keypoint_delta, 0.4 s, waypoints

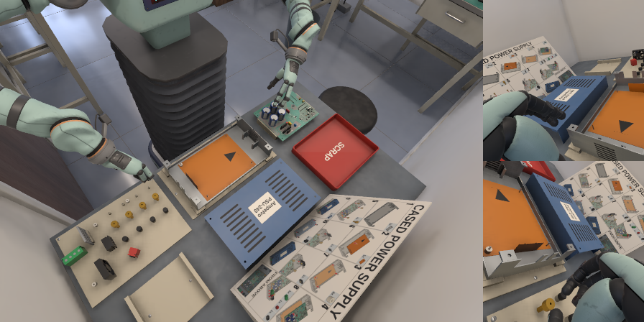R -224 636 285, 3 100 1, 92 -2 -38, 11, tips 15 23 91, 15 56 92, 5 36 62. L 148 578 552, -45 86 -24, -15 19 97, 80, tips 13 7 104, 18 -84 106, 3 -86 105. Base. Camera 731, 7 88 48, 100 -8 0

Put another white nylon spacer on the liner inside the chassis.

R402510419474496464477495450t500500500i500500500m500500500 L500500500500501504501500495t500500501i500499500 B500500500
